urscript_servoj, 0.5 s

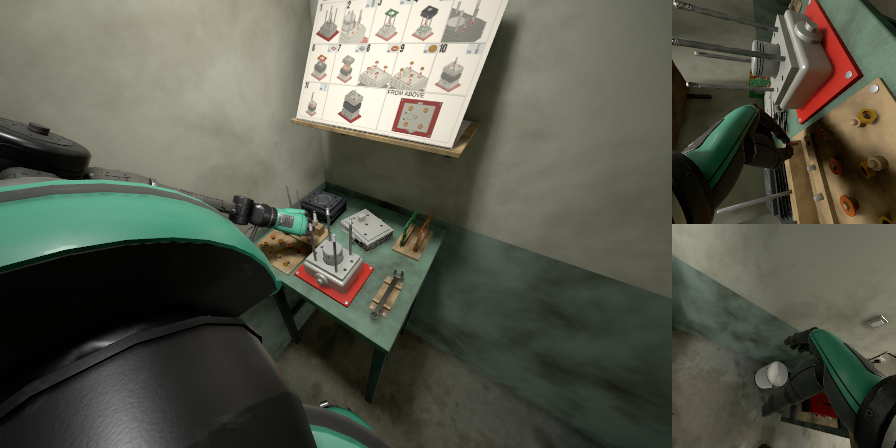R joints -3 78 49 114 84 -98 15, 378 -440 403, 0 0 -100, 100 0 0, 96, tips 15 -12 123, 21 106 124, 4 106 125, -13 107 122, -28 104 102. L joints 53 104 -94 101 15 23 7, 377 512 55, 59 26 -77, -46 89 -5, 0, tips 14 -38 124, 16 -57 125, 6 -44 69, -10 -41 61, -22 -40 55. Torso joints 315. Base. Head 45 39. Camera 86 60 553, 51 54 -66, 70 -71 -4
servoj([-0.0444, 1.3614, 0.8465, 1.9912, 1.4660, -1.7123, 0.2627]) # right
rq_move(0) # right
set_thumb([0.015, -0.012, 0.123]) # right
set_index([0.021, 0.106, 0.124]) # right
set_middle([0.004, 0.106, 0.125]) # right
set_ring([-0.013, 0.107, 0.122]) # right
set_little([-0.028, 0.104, 0.102]) # right
servoj([0.9198, 1.8178, -1.6412, 1.7605, 0.2646, 0.4050, 0.1203]) # left
rq_move(255) # left
set_thumb([0.014, -0.038, 0.124]) # left
set_index([0.016, -0.057, 0.125]) # left
set_middle([0.006, -0.044, 0.069]) # left
set_ring([-0.010, -0.041, 0.061]) # left
set_little([-0.022, -0.040, 0.055]) # left
set_torso([0.315])
set_base([0.000, 0.000, 0.0000])
set_head([0.7815, 0.6868])

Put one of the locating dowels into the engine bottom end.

servoj([-0.0446, 1.3623, 0.8458, 1.9911, 1.4662, -1.7115, 0.2633]) # right
servoj([1.1573, 1.9718, -1.7182, 1.9950, 0.5142, 0.1708, 0.0452]) # left
set_thumb([0.015, -0.042, 0.123]) # left
set_index([0.016, -0.053, 0.124]) # left
set_little([-0.021, -0.040, 0.055]) # left
set_base([0.000, 0.000, -0.0004])
set_head([0.7827, 0.6860])
